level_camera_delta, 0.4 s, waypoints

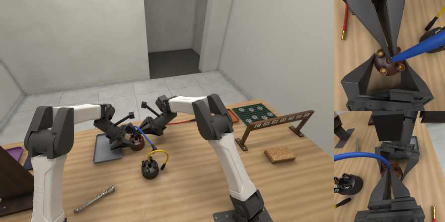R -138 564 504, -77 53 -35, -41 0 91, 6. L -145 612 499, 64 76 -4, -8 1 -100, 70. Camera 654, 0 65 76, 100 0 0

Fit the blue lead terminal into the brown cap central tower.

R500500501500500500518 L500500500500500500505
